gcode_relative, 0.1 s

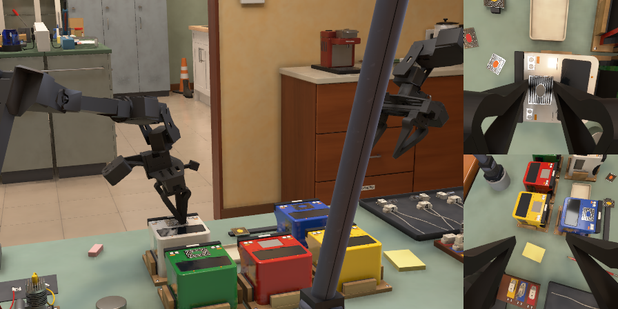R 269 -279 211, -17 52 -84, 98 21 -7, 66. L 395 86 95, 0 -19 -98, -100 7 -1, 31. Camera -676 387 494, 91 -35 -25, -36 -93 -2

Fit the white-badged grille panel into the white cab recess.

T1 G91 G1 X0.0 Y0.0 Z0.0 A0.0 B0.0 C0.0 S65.8
T2 G91 G1 X0.8 Y-0.1 Z0.1 A-0.2 B-0.2 C0.1 S46.4
